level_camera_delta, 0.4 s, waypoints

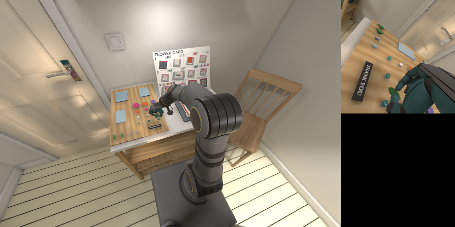R -86 534 428, -1 100 0, -98 -1 18, 4, tips 15 27 90, 15 48 92, 5 37 57. Base. Head -18 50. Camera 579, 0 77 64, 100 0 0

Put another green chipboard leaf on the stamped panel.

R632500591500557500496t500502499i500498499m500500500 B500500500 E501500
